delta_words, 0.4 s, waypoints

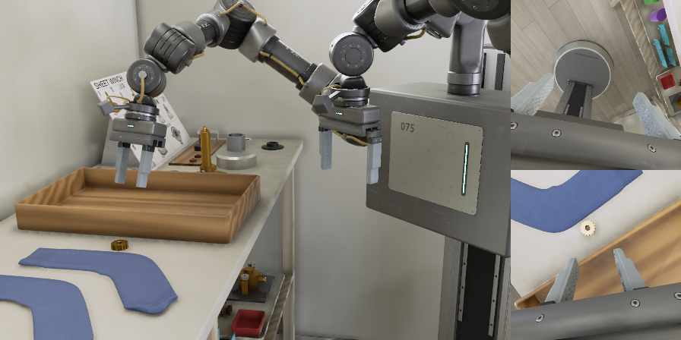R -260 343 1156, -17 94 -29, -84 1 54, 49. L 164 299 1045, 0 100 0, -57 0 82, 110. Base. Camera 468, -1 27 96, 100 2 0

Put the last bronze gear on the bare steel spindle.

R left 17 down 78 near 49 tipaway 0 L left 1 tipaway 0 B500500500
